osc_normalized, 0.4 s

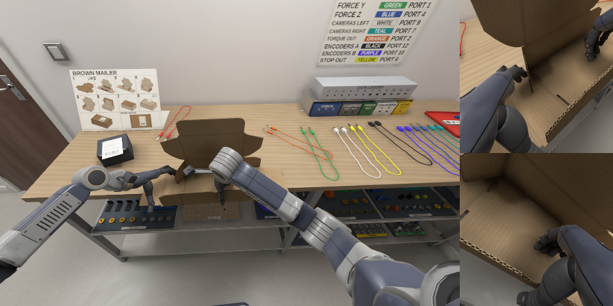R 490 -10 906, -21 1 -98, 98 -2 -21, 74, tips 15 1 124, 20 89 126, 4 91 125, -12 93 121, -28 94 108. L 504 188 912, -18 -43 -88, -92 38 0, 96, tips 15 36 106, 21 -130 107, 4 -130 108, -13 -131 104, -30 -124 85. Base. Head -5 44. Camera 113 -6 1471, 72 -6 -69, -9 -100 0

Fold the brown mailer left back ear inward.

[0.000, 0.000, 0.000, 0.000, 0.000, 0.000, -0.66, 0.000, 0.000, 0.000, 0.006, 0.008, -0.004, -0.003, 0.009, -0.005, 0.000, 0.000, 0.000, 0.000, 0.000, 0.000, -0.017, -0.105, -0.017, 0.042, -0.006, 0.398, -1.00, -0.001, -0.072, 0.056, -0.006, 0.106, 0.076, 0.000, 0.107, 0.076, 0.000, 0.104, 0.079, 0.010, 0.114, 0.099, 0.000, 0.000, 0.000, 0.000, 0.000]
